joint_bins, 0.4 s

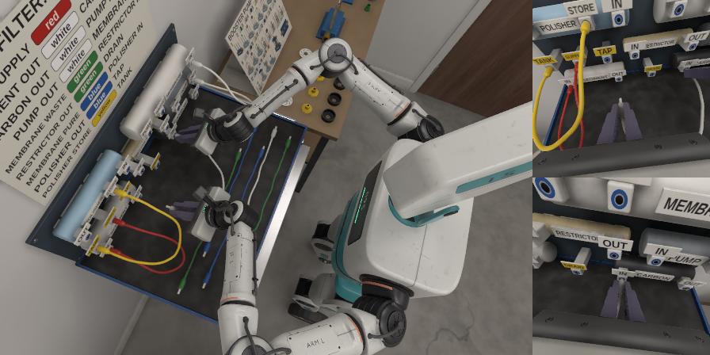R joints 105 17 -114 84 61 -58 -99, 681 -71 66, 70 1 -71, 1 -100 0, 12. L joints 117 36 -119 114 57 -63 -90, 584 149 91, 71 0 -70, 0 -100 0, 12. Torso joints 392. Base. Camera 343 349 1030, 5 -38 -92, -93 -36 10

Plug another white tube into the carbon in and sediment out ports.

123 124 128 110 123 138 121 0 127 127 128 126 128 129 127 1 128 128 128 128
